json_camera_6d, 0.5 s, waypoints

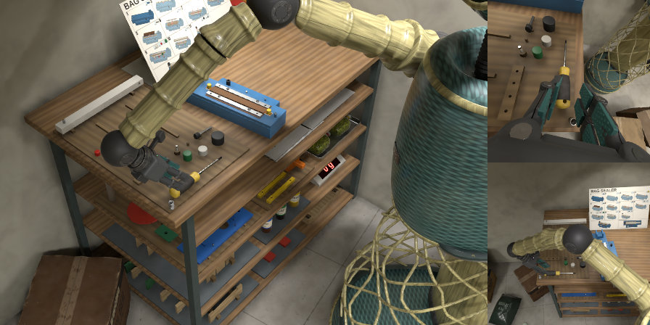R -181 35 1661, 47 29 83, 62 56 -55, 35. Base. Camera 1276, 0 -71 -70
{"arm": {"position": [-0.181, 0.035, 1.661], "rotation": [0.625, -0.777, -0.077, 0.624, 0.557, -0.548], "gripper": 0.035}, "base": [0.000, 0.000, 0.000]}

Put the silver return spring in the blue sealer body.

{"arm": {"position": [-0.208, 0.070, 1.628], "rotation": [0.934, -0.274, 0.231, 0.357, 0.660, -0.661], "gripper": 0.035}, "base": [0.000, 0.000, 0.000]}
